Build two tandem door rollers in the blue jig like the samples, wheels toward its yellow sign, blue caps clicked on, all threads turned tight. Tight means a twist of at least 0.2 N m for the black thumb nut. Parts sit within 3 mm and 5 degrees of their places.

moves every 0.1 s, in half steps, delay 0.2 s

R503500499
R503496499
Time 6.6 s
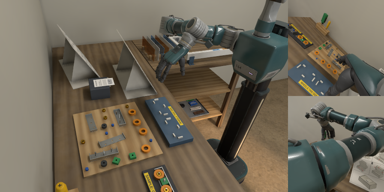C538 R531625446500600500412500452096t515488623i521606624m504606625r487607622l472604602e535599536

R503488499e500492500
R503476499e500478500
R503464499e501464503
R504454500e501458503
R504448500e500456500
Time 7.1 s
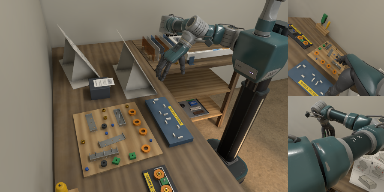C538 R531621446500600500412500452096t515488623i521606624m504606625r487607622l472604602e535595536

R504446497e500454500
R504454497e500458500
R503462499e499462502
R504458500e499460502
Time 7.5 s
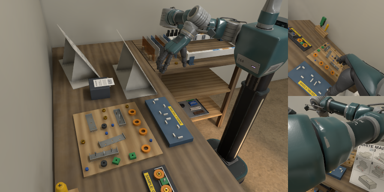C538 R531610446500600500412500452096t515488623i521606624m504606625r487607622l472604602e535586536

R503454499e499456502
R504448497e500452500
R504450497e501452503
R504458500e501460503
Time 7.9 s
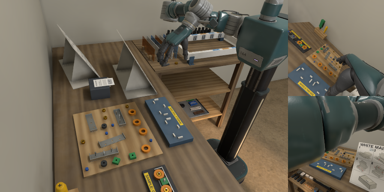C538 R531602446500600500412500452096t515488623i521606624m504606625r487607622l472604602e535577536

R504464500e500464504
R503460499e499464502
R503456499e499460502
R503454499e499456502
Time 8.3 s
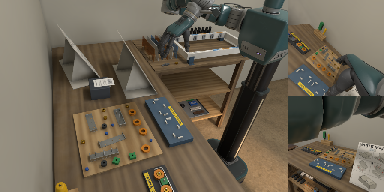C538 R531594446500600500412500452096t515488623i521606624m504606625r487607622l472604602e535568536

R504452500e501454503
R504458500e501458503
R503460499e499462502
R504460497e499460502
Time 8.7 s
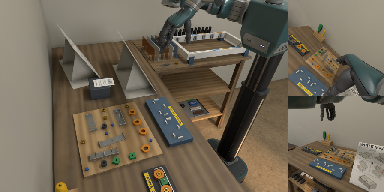C538 R531583446500600500412500452096t515488623i521606624m504606625r487607622l472604602e535559536

R504462497e499460502
R505472498e500470504
R504484500e500484504
hold
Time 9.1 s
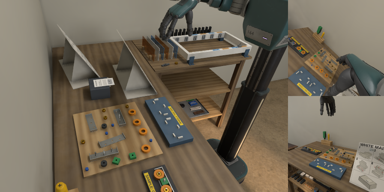C538 R531577446500600500412500452096t515488623i521606624m504606625r487607622l472604602e535551536

hold
hold
hold
hold
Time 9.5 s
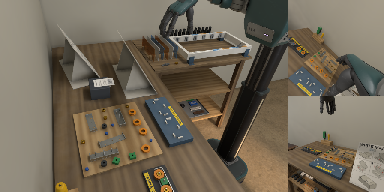C538 R531576446500600500412500452096t515488623i521606624m504606625r487607622l472604602e535550536

B505502505
B513506515
B523510527
B532514537
R499502490 B540518544
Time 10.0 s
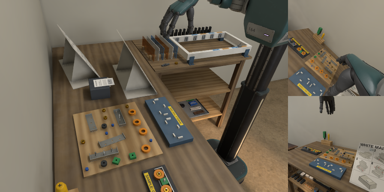C538 R531575442499600500413499450096t515488623i521606624m504606625r487607622l472604602e531550528

B545521550
B547522553
B547523555
B546522553
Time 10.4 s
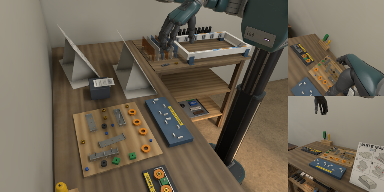C538 R528576410500600500420500439096t515488623i521606624m504606625r487607622l472604602e516550495

B543521550
B538517543
B531514536
B523510526
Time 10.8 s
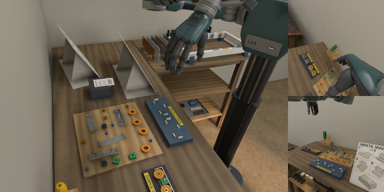C538 R532576373500600500431500427096t515488623i521606624m504606625r487607622l472604602e507550460

B513506516
hold
hold
hold
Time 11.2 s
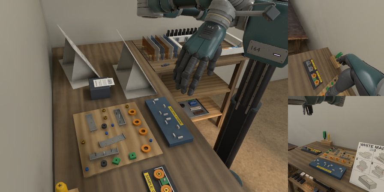C538 R534576361500600500435500424096t515488623i521606624m504606625r487607622l472604602e505550447

hold
hold
hold
hold
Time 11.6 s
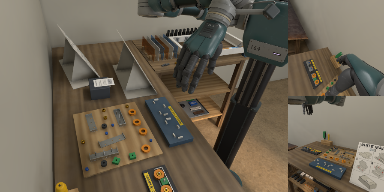C538 R534576362500600500435500424096t515488623i521606624m504606625r487607622l472604602e505550447

hold
hold
hold
hold
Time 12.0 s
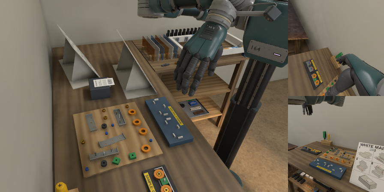C538 R534576362500600500435500424096t515488623i521606624m504606625r487607622l472604602e505550447

E486510
E459530
E424557
E393580
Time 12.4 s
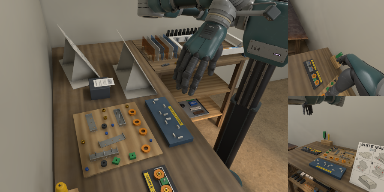C538 R534576362500600500435500424096t515488623i521606624m504606625r487607622l472604602e505550447

E375593
E375593
E393579
E427555
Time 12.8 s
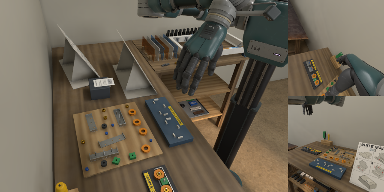C538 R534576362500600500435500424096t515488623i521606624m504606625r487607622l472604602e505550447

hold
hold
hold
hold
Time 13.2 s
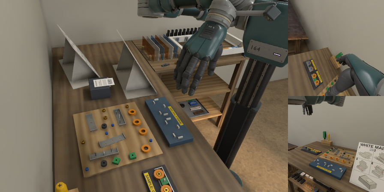C538 R534576362500600500435500424096t515488623i521606624m504606625r487607622l472604602e505550447

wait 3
R506500501
R508504499501502494500
R514510499499502486500e497506508
R522516498498504478500e497506510
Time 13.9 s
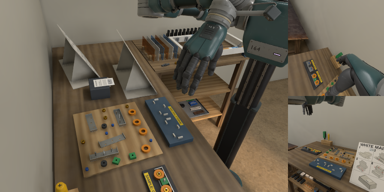C538 R535576361502600500435502424096t515488623i521606624m504606625r487607622l472604602e505550447

R532522497497508470500e495510514
R541526496498512460500e495514514
R547526496497514449500e494514520
R553524497497518440500e494518522
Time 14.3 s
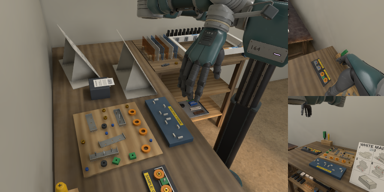C538 R542581361526597497432516428096t515488623i521606624m504606625r487607622l472604602e504552448

R558518497500526432500e494520522
R561510495503532424500e494524524
R559500491506538414500
R551488487508546406500
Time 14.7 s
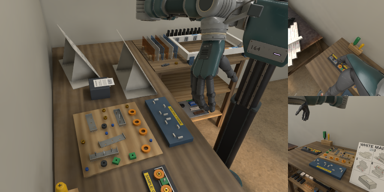C538 R553584360563577490435545439096t515488623i521606624m504606625r487607622l472604602e503556453

R542476482515552399500e493516535
R526466476520558393500e494498540
R503456470526564390500e494508544
R477456466533568384500e496524540
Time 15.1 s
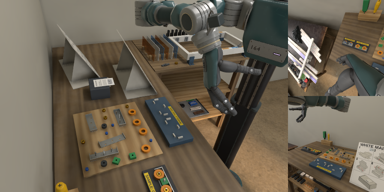C538 R563577355591523465465586464096t515488623i521606624m504606625r487607622l472604602e502560459

R447460459537572379500e499526538
R419470459539574375500e501528538
R393490462542574371500e500526542
R372510470544576369500e502524540
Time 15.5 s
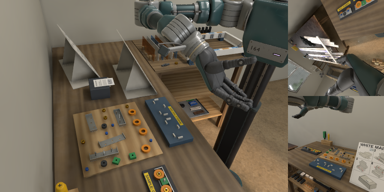C538 R548567344548466419544589489096t515488623i521606624m504606625r487607622l472604602e502565466

R355534481544576369500e502520540
R348558496542576369500
R346586516540576371500
R352604535537578375500
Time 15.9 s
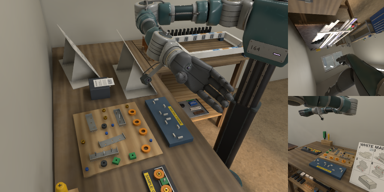C538 R519574340479480404590535473096t515488623i521606624m504606625r487607622l472604602e502568474

R365620554535578379500
R383626570531578384500
R402632584528578392500
R423630591525578402500
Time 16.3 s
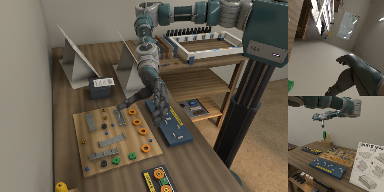C538 R489600351440542432564474428096t515488623i521606624m504606625r487607622l472604602e503571482

R445624597522576412500
R463612599521572420500e508504527
R477600596518566429500e506496523
R488586591518562439500
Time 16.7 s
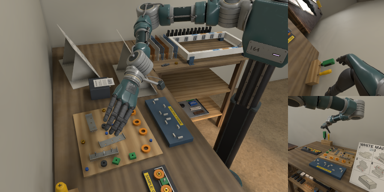C538 R476627372457586472496467406096t515488623i521606624m504606625r487607622l472604602e505573489

R499574582517554449500
R506558571516546457500
R509546559513538467500
R510534545510530475500
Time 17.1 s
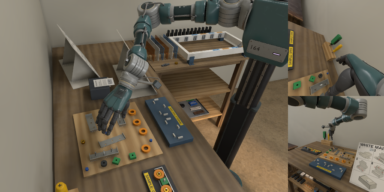C538 R475645392490599495447491416096t515488623i521606624m504606625r487607622l472604602e506573493

R507522533507522485500
R506512519505512492500
hold
hold
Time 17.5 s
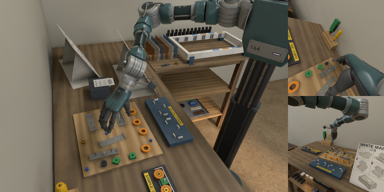C538 R477650398500600500436500423096t515488623i521606624m504606625r487607622l472604602e507574495

R502498500500500500500
hold
hold
Rr500498500
Ri501500500m501500500r500475500l501490505
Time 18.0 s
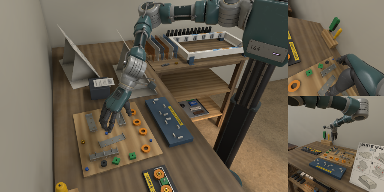C538 R476650398500600500436500424096t515488623i521606624m504606625r487606622l472604602e507574495

Ri502500500m502500500r501445484l504460505
Rr502440459l507438484
Ri502500500r502460446l506447458
R504498500l504473455
Rl500495472
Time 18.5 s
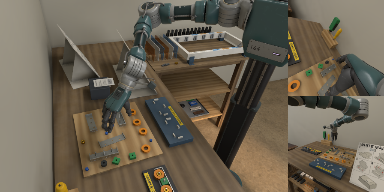C538 R476650398500600500436500424096t515488623i523606624m506606625r489542585l478543589e507574495

Rr501500495l500500492
R502500498500502500500t500503501i500494501m500497500l500501496
R494508495498510500500t500509501i500488501m500491500r500500499
R487516491498522498500t500511501i500486501m500488500
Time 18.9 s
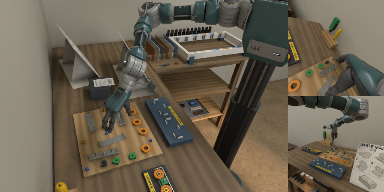C538 R476650398500600500435500424096t515488623i524604625m506606625r490540566l478538562e507574494

R483520490496544496500t500511500i500488500m500488500
R483520488494564495500t500511500i500489500m500488500e493520461
R483522490492582497500t500513500i500489500m500488500
R481520490490594497500t500514500i500489500m500488500
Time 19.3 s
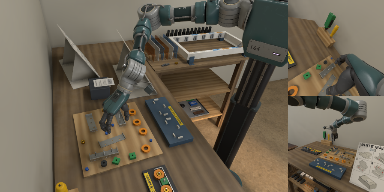C538 R473653396502600498420501440076t515500624i524589626m506593625r490540566l478539560e506577489

R483522490490598499500t500512500i500488500m501488500
R483522490490598501500t500511500i500489500m501488500
R483522488490598503500t500510500i500494500m500489500e506540416
R483522488490600503500i500496500m500495500e510538409
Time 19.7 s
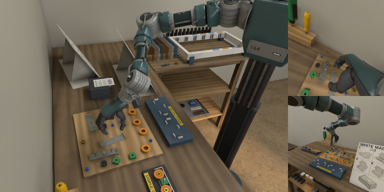C538 R469658394500599489400500500046t515515624i524575626m506578625r490540566l478539560e506585477

R485520489491600505500t500503500m500497500e517538401
R487522489493596507500t500499500e523538398
R485522487493588509500t500505499i500496499m500495499r500500499l500500498e529532398
R485520487495574508500t500501500i500500499m500499500r500500501l500500499
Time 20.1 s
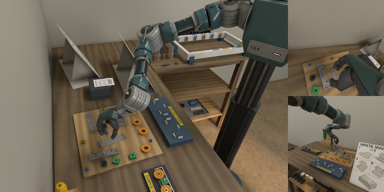C538 R464662392489598486423501564032t515523624i524569626m506570625r490540566l478539560e509593458

R487518491497552506500i500501500r500500501
R489514493500532504500r500500501
hold
R500500498500504502500
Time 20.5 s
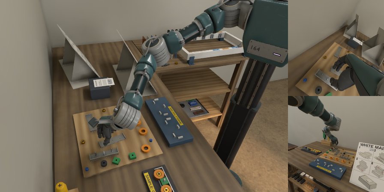C538 R461667389479597491460500592029t515524624i524569625m507569625r490540566l478539559e514597442

hold
hold
hold
hold
